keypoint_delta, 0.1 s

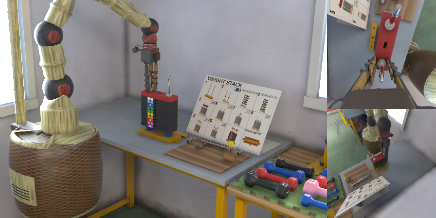R -60 601 2241, 1 100 0, -46 1 -89, 34. Base. Camera 1562, 0 30 95, 100 -1 0

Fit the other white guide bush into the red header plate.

R501494500 B500500500
